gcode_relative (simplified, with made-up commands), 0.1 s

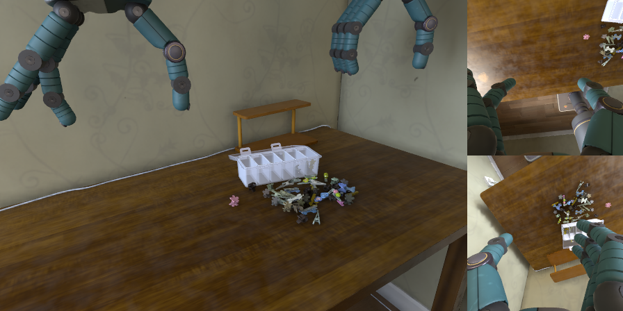R 726 -267 338, 0 1 -100, 39 92 1, 158, tips 0 -99 232, 37 87 234, 0 87 234, -37 87 234. L 763 338 320, -1 0 -100, -17 -99 0, 159, tips 0 99 233, 37 -165 206, 0 -88 235, -37 -165 206. Camera 224 411 425, 82 -42 -38, -48 -88 -5

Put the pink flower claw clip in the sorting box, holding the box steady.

T1 G91 G1 X5.0 Y1.8 Z-4.6 A0.2 B0.0 C-4.3 S139.7
T1 M100 (thumb) 0.0 3.6 -1.0
T1 M100 (index) 0.0 -4.6 -0.1
T1 M100 (middle) 0.0 -4.6 -0.1
T1 M100 (ring) 0.0 -4.6 -0.1
T2 G91 G1 X2.2 Y-6.5 Z-6.4 A0.4 B-0.3 C-1.8 S142.2
T2 M100 (thumb) 0.0 -2.1 -0.1
T2 M100 (middle) 0.0 3.4 0.0
